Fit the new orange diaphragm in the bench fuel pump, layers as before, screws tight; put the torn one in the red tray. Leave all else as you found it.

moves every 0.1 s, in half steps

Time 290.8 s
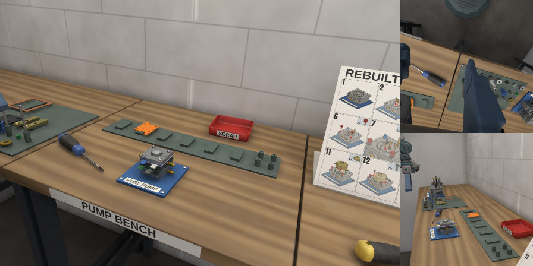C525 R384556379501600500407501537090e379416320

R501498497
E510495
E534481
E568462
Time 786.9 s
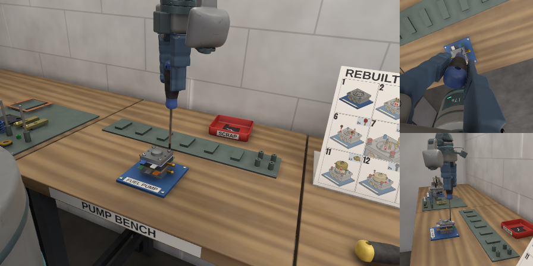C525 R491539385501600500551499414031e438412334

R496498500
hold
R496504500
R497508498501508503500
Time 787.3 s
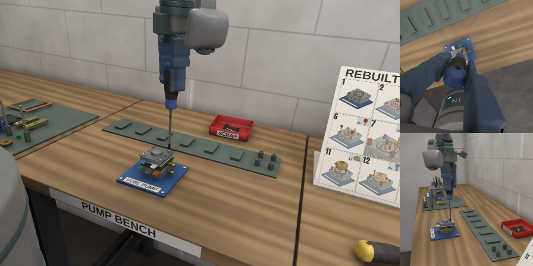C525 R491540385501600500550499414031e438412334

R492506493501548503500
R487502490501594503500
R482500490499620502500
R481500494500626502500
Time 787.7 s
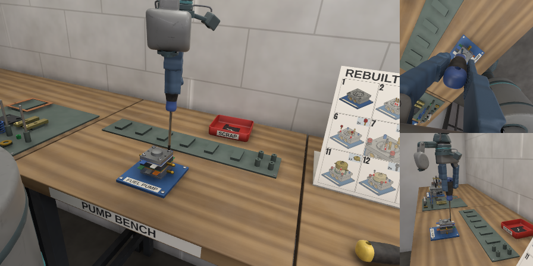C525 R489540383500600500487500401031e437412334

R480500498498628502500
R480500501499628502500
R482500504499626503500
R484500508500626503500
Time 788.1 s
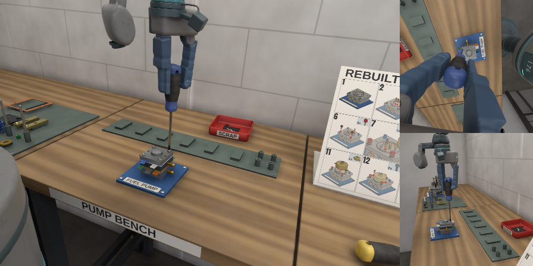C525 R486540384501600500420500439031e436411333

R486500512500626503500
R490500513501626503500
R493500515502626502500
R498500516502626502500
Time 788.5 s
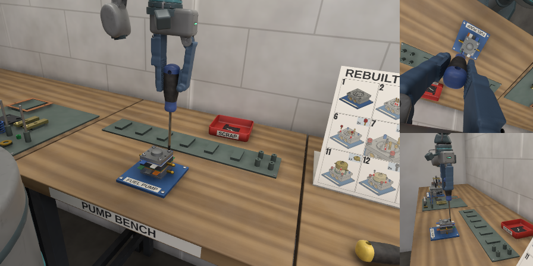C525 R484540387500600499406500535031e436412335

R502500516502626501500
R504500513502626499500
R507500512500626500500
R510500510500626500500
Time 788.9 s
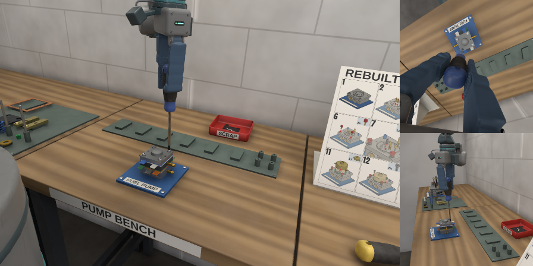C525 R486540390499600499469501595031e437413337

R513500506500628500500
R514500501500628498500
R514500498500626498500
R515500494500626498500
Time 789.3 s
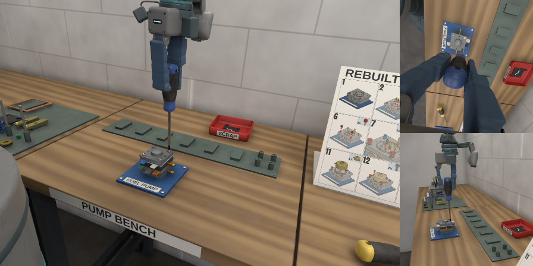C525 R489540391499600500555500583031e439414338

R513500491497626499500
R512500490497618500500
R506500492498576499500
R501500494499530497500
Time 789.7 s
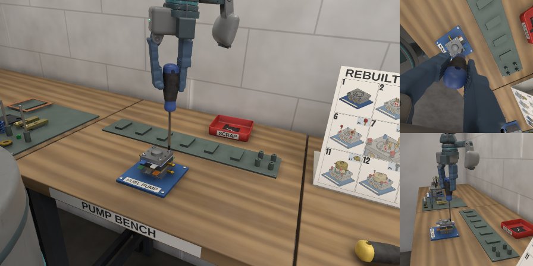C525 R491540389499600501595501530031e440414337

hold
R499500497499500497500
hold
hold
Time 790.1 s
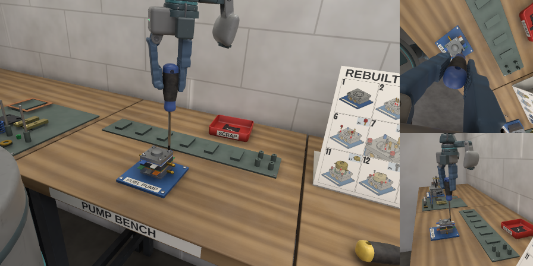C525 R491540389499600500596501529031e440414337

R499492497
R496486499499490497500
R493486502501448498500
R485492506501404498500
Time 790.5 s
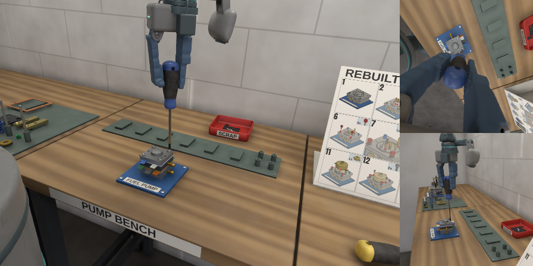C525 R491539390500600500586500551031e439413337

R482496505500378500500
R480498503500374500500
R480498498503374500500
R479496495503376501500
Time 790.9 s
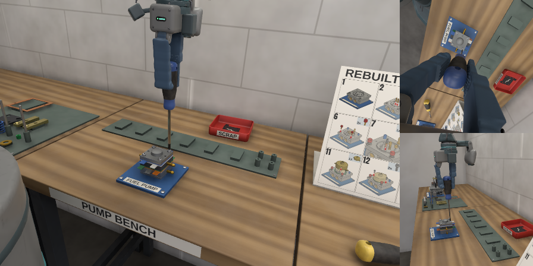C525 R487539390500600500515500599031e437413336

R482496492502376500500
R484498488500374500500
R489498486500374500500
R492496483502374501500
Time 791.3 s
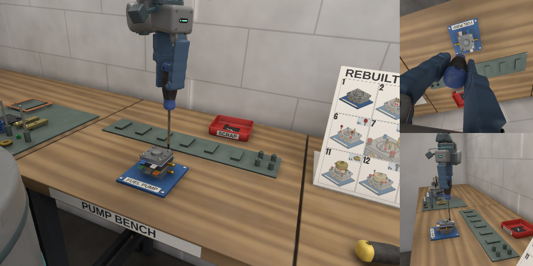C525 R485539388499600500432500574031e435412335

R495496484503374500500
R497498481502374499500
R501498484499374498500
R504498484499374498500
